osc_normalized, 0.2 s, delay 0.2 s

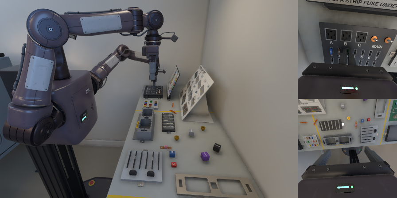R 438 81 354, 0 0 -100, 0 -100 0, 110. L 405 702 47, -1 1 -100, 1 -100 -1, 4. Base. Camera 481 -571 536, -9 90 -43, 100 9 -2

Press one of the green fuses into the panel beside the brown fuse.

[0.000, 0.000, 0.000, 0.000, 0.000, 0.000, -1.00, 0.000, 0.000, 0.000, 0.000, 0.000, 0.000, 0.65, 0.000, 0.000, 0.000]
